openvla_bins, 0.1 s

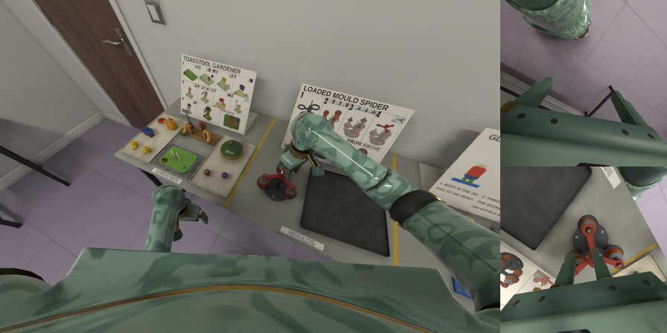R 148 20 595, 0 55 84, -81 49 -33, 30. L -231 208 648, 0 55 83, -100 -4 3, 110. Base. Camera 659, 0 -55 -83

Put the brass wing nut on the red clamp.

145 131 125 128 134 137 71 128 128 128 128 128 128 255 128 128 128
